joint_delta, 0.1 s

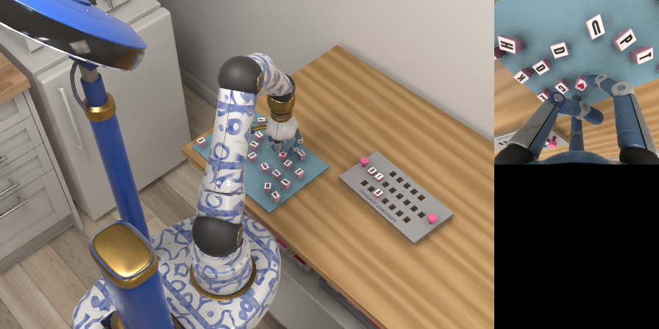R joints -33 36 -5 106 5 39 -5, 458 216 53, 0 0 -100, 87 49 -1, 36, tips 0 29 102, 21 12 147, -22 12 147. Torso joints 581. Base. Camera -415 -717 1513, 40 50 -76, 75 -66 -5

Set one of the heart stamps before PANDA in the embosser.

R501506501501501493499501t500499499i501501500m500500500 B500500500
